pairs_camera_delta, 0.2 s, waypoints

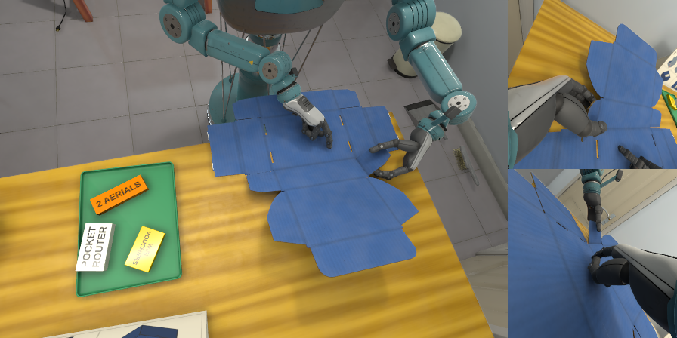R 156 -86 731, 7 67 74, 75 45 -48, 0, tips 32 79 93, 29 109 121, 6 41 64. L 323 -22 669, -97 11 21, -16 -96 -21, 39, tips 15 -19 124, 21 -72 125, 4 -74 125. Base. Camera 1449, 12 -32 -94

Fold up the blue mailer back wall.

R: position x=-4 y=+3 z=+12 rotation rx=+0.6 ry=-1.7 rz=+0.4 thumb thumb_x=+1 thumb_y=-8 thumb_z=+8 index index_x=+1 index_y=-6 index_z=+2 middle middle_x=+0 middle_y=+0 middle_z=+0 | L: position x=+1 y=+3 z=+1 rotation rx=-0.1 ry=+0.0 rz=+0.0 grip=-3 thumb thumb_x=+0 thumb_y=-3 thumb_z=+0 index index_x=+0 index_y=+0 index_z=+0 middle middle_x=+0 middle_y=+3 middle_z=+0 | base forward=+0 left=+0 turn_left=+0.0
